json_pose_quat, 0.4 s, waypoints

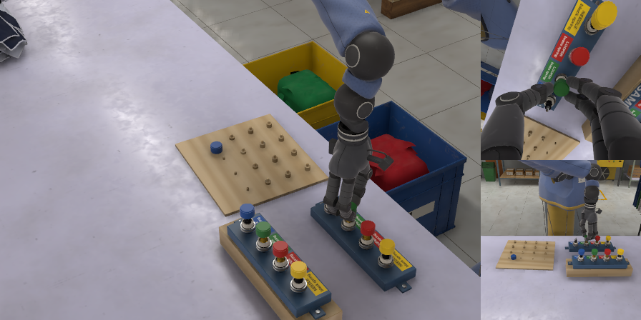R 618 -472 994, 0 1 -100, 97 -23 0, 19, tips 0 -24 176, 15 18 178, -15 17 178. Base. Camera 1848 -162 2124, -71 -32 -62, -38 92 -4
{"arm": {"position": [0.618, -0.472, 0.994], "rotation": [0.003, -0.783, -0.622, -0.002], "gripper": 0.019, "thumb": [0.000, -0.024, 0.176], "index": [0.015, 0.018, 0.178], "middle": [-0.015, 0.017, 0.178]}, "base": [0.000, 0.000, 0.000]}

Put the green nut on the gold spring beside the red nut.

{"arm": {"rotation": [0.003, -0.807, -0.591, -0.002], "gripper": 0.028, "thumb": [0.000, -0.027, 0.177], "index": [0.015, 0.024, 0.178], "middle": [-0.015, 0.022, 0.178]}}
